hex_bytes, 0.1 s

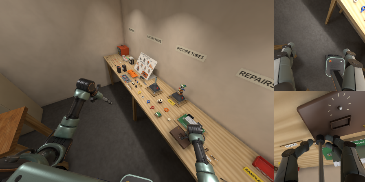R 435 799 271, 33 94 8, -24 0 97, 32, tips 0 -25 145, 12 24 146, -12 24 147. L -270 551 461, 3 95 31, 98 3 -19, 126, tips 0 75 145, 12 -74 147, -12 -74 147. Base. Head 11 43. Camera 853, 0 69 73, 100 0 0

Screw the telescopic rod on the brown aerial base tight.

7FD7F880771D80058ABF5800800800800800800800800800800800800800800800000800800800800800800800800800800800800800800
